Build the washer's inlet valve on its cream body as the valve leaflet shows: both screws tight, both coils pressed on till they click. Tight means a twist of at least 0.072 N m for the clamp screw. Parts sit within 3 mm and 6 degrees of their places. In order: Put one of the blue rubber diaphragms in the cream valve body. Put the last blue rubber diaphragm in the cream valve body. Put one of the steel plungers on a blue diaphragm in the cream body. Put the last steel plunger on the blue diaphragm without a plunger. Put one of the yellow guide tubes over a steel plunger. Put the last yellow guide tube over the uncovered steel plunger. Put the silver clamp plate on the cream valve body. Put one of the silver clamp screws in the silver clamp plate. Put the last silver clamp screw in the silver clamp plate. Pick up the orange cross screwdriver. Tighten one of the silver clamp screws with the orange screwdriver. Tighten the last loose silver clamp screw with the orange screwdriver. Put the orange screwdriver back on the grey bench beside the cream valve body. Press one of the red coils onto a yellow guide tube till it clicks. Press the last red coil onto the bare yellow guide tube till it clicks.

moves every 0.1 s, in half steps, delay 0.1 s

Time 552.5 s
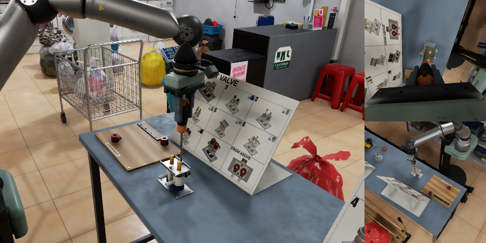C525 R499591452499600501434500425031e411518454

R497506503497558497500
R497506503497584500500
R499506501499606501500e498514534
R499506501499616501500
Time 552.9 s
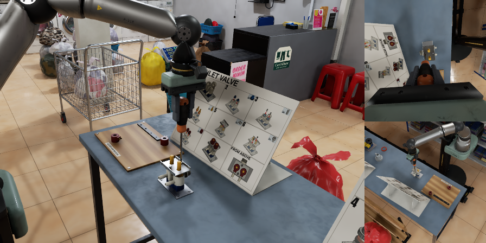C525 R499591452500600501406500466031e410519458

R500506503499618501500
R500506503499618501500
R500504503499616501500e501524537
R500504503500616500500
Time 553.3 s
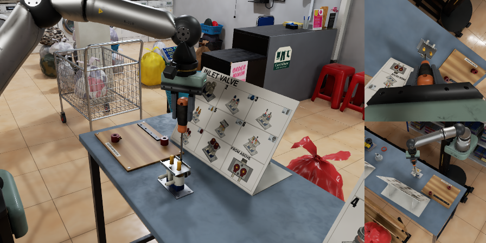C525 R499591452500600501410499543031e410522463

R500504503499616501500
R501504501499618501500e505530536
R501504501499618501500
R501504501499616499500
